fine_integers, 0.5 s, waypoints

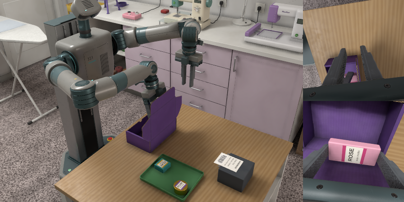R 597 -62 114, 26 0 -97, 0 100 0, 109. L 629 132 228, -1 0 -100, 100 1 -1, 32. Base. Camera 1325 -1060 993, -52 67 -53, 80 60 -3
59656,-6208,11422,-12,28823,35,10940,62871,13172,22791,-22078,-22300,77,3233,0,0,0

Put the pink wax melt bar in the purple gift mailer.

60118,-6230,5602,-11,28827,25,10100,62891,13204,22769,-22043,-22331,66,3233,2,-9,3
